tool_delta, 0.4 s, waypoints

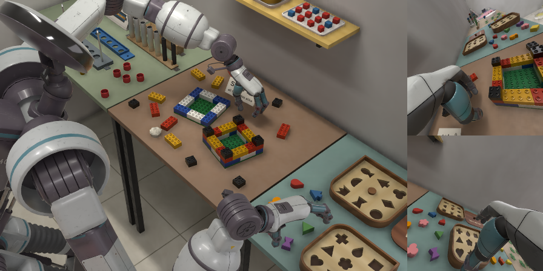R 244 1093 816, 35 93 13, 87 -37 33, 119, tips 21 -14 152, 30 130 154, 6 130 155. L 156 1216 1452, 1 100 -1, -87 1 49, 40, tips 21 -28 153, 30 -88 154, 6 -89 155. Base. Camera 1281, 0 68 73, 100 1 0

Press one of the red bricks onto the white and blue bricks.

R500500500500500500500t500500500i500500500m500500500 L492360511494498489501t500501500i500500500m500500500 B500500500
